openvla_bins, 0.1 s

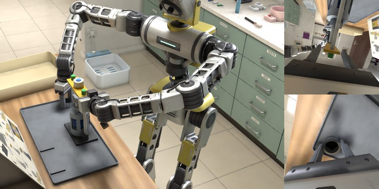R -349 35 1860, -4 85 53, -36 48 -80, 53. L -220 3 1532, -46 -26 85, -89 22 -41, 66. Camera 1909, 4 -84 -54

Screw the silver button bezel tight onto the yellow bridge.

128 128 128 128 128 128 103 128 128 128 128 128 128 96
